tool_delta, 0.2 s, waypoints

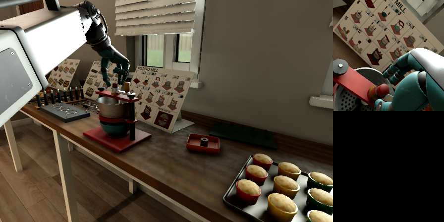R -190 104 655, -1 100 1, 58 0 82, 40, tips 15 20 122, 24 76 123, 6 75 122, -8 30 71, -17 31 63. Base. Camera 331, 1 30 95, 100 -4 0

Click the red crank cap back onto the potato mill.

R500500484500500500501t500500500i500499500m501501500r500500504l500500502 B500500500
